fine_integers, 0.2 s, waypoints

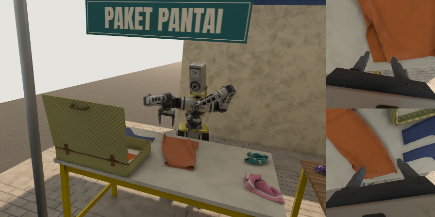R 466 -243 222, -13 3 -99, -23 -97 0, 90. L 343 -30 130, 0 0 -100, -52 -85 0, 61. Base. Camera 2071 -151 808, -96 -7 -28, -9 99 6
46618,-24323,22204,-31016,3680,2083,8981,34254,-3048,12956,-30204,8528,-25,6103,0,0,0

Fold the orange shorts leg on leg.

46611,-24319,22175,-31016,3680,2080,8981,33793,-4027,9856,-30577,7069,-23,5503,0,0,-2
